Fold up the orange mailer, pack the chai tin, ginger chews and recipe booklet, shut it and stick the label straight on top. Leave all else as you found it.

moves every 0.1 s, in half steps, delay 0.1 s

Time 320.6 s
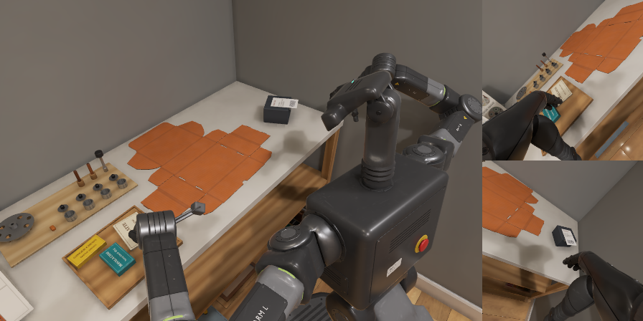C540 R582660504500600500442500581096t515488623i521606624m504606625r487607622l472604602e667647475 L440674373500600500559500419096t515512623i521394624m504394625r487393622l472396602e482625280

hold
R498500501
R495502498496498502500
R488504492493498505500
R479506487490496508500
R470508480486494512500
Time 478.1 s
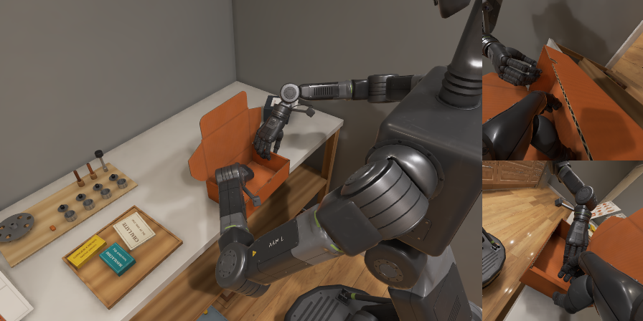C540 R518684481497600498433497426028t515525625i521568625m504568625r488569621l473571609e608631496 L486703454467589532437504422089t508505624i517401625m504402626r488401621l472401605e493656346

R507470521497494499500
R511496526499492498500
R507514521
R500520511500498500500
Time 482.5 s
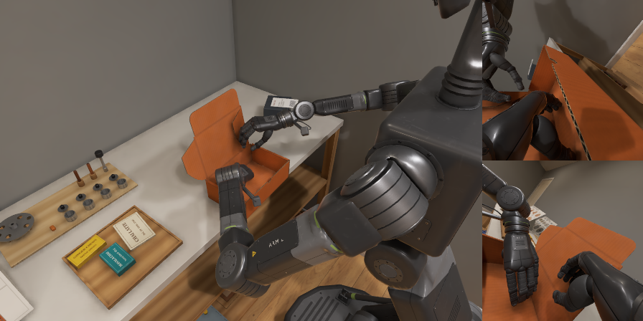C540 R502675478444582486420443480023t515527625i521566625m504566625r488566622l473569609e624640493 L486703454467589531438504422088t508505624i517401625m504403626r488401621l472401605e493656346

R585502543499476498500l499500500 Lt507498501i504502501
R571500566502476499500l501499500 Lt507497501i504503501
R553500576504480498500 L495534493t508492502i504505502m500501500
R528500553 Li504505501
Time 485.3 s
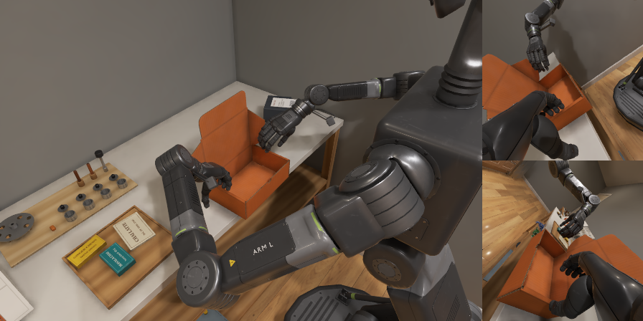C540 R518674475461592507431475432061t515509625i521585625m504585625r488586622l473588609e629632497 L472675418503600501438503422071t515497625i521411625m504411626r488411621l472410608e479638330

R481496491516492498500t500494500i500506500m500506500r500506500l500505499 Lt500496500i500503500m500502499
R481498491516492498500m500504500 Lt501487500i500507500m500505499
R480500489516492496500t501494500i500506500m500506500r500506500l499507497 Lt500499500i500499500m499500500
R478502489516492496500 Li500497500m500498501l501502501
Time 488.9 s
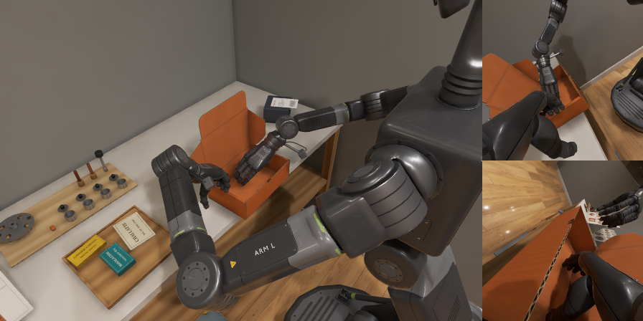C540 R498702470463589525439497421089t514493624i520598625m504598625r487599622l473596607e604644487 L471671415503600501438503421066t515493625i521413626m504412625r488412621l473410609e478636328

Rt506506501 L465490493513490499500t501487499i500507500m500504499r500506500l500506500
L467504503514488498500t500498500i500503500m500504500r500503500l499502500
Ri505502500 L471510508514488497500t500497500i500504500m500505500r500505500l499503500
Rt506507502 L472512511514488497500t500499500i500504500m500505500r500504500l500504500
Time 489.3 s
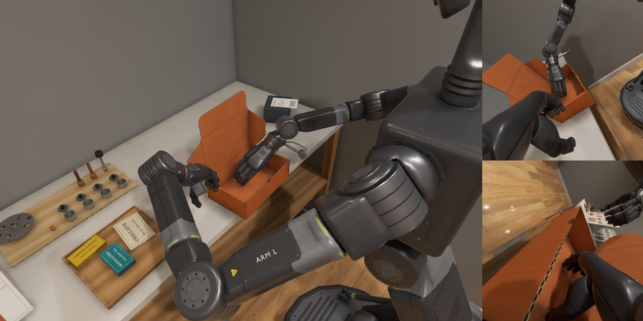C540 R498702470463589525439497421089t514494624i521598625m504598625r487599622l473596607e604644487 L464670414504599511445511417056t515488625i521417626m504417625r488417621l472414609e479637324

L472514511516488498500t500493499i500503500m500501500r500505500l500505500
L472514511516486498500t500501500i500501500m500501500r500501500l500501500
Rt506507501 L472514511514486498500t500497500i500505500m500505500r500505500l500504500
L472514511514488498500t500496500m500505500l500505500
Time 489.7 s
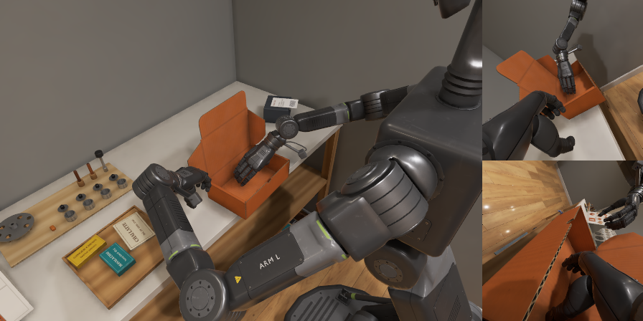C540 R498702470463589525439497421089t514494624i521598625m504598625r487599622l473596607e604644487 L459672417504597522453521414050t515485624i521421626m504420625r488421621l472419609e481640322

L472514511514488498500t500496500i500505500m500505500r500505500l500505500
Rt507508502 L474514511516486498500t500496500i500506500m500505500r500505500l500505500
L474514511516486498500t500496500i500506500m500505500r500505500l500505500
L472514511514488498500t500496500i500506500m500505500r500505500l500505500
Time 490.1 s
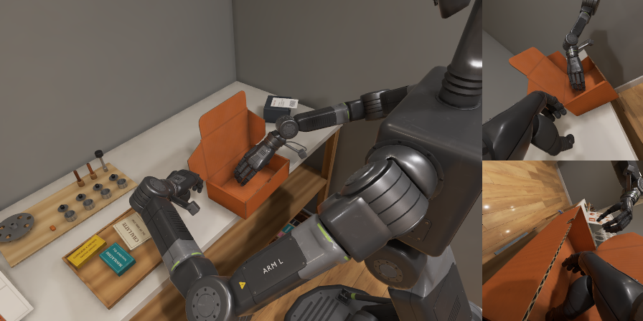C540 R498702470463589525439497421089t514494624i521599625m504598625r487599622l473596606e604644487 L454675419503594534462532413036t515480624i521429626m504428625r488428621l473427609e484643321

L471512514514488498500t500496500i500505500m500505500r500505500l500505500
Rt507508501 L463508526514488498500t500496500m500505500
L449506538511490500500t500496500
Rt507509501i505501500 L434498560506494500500t500494499i500504499m500501500
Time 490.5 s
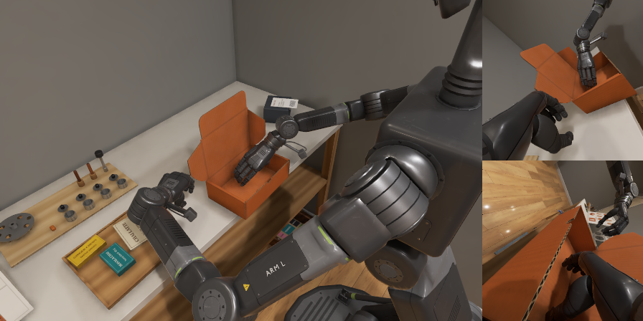C540 R498702470463589526439497421089t514494624i521599625m504598625r487599622l473596606e604644487 L446677423500590543469541414026t515475624i521434626m504433625r488433621l473431609e485646326

L432492576t501487497i500507498m500503499
L474490573502500499500t500499500i500499500m500501500
R504534500t507509502 L528494558t499503501
L558498515503496497500m500499501e514520466
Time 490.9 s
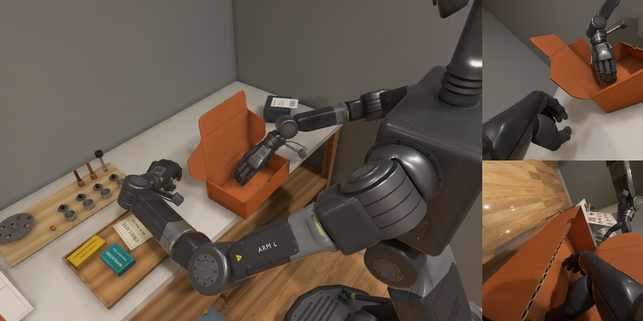C540 R498702470463589525439497421089t515494624i522599625m504598625r487599622l472597606e604644487 L441675437501590545470543415020t515470624i521435625m504435625r488433621l473431609e483644341

L558500474506496493500
R504532500t507509502 L556500451507494491500
Rt507509502i504500500 L562500455508494488500
L568500472510494487500
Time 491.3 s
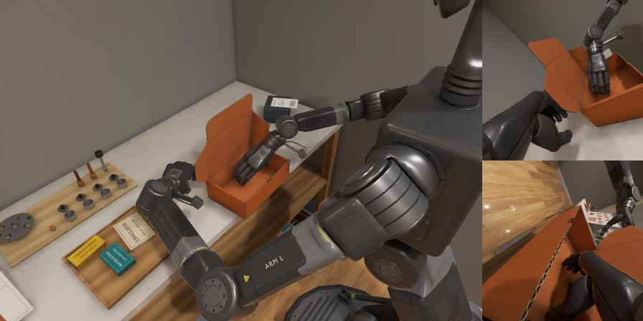C540 R498702470463589526439497421089t515495624i522599625m504598625r487599622l472597606e604644487 L454674430504587549476548416023t515472624i521434625m504434626r488433621l473431609e488649326

Ri503500500 L573502489512494487500
R504532500 L573502509511494489500i501500500
Rt507510502 L573502526509492490500
L560502547506490493500
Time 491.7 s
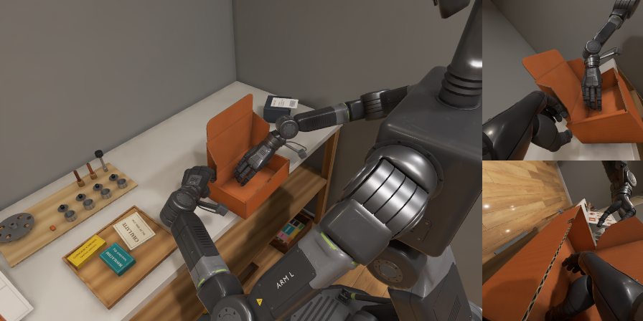C540 R498702470463589526439497421089t515495624i521599625m504598625r487599622l472597606e604644487 L470674431508583555485556419023t515472624i521435625m504434626r488433621l473431609e495654318

L549502562503486497500
L529502575501484497500
Rt507510501 L512502582500482500500m500498500
L493502583500482500500m500497500
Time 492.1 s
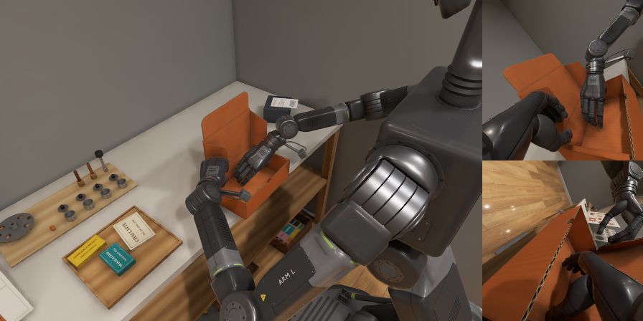C540 R498702470463589526439497421089t515495625i521599625m504598625r487599622l472597606e604644487 L477675445503582557495557418023t515472624i521434625m504435625r488435621l473431609e497658326

Ri503499501 L484502578500482500500
L484502556500488500500r499498501
Rt508510502 Ll499498500
L505502476498504501500m500501500l499497500
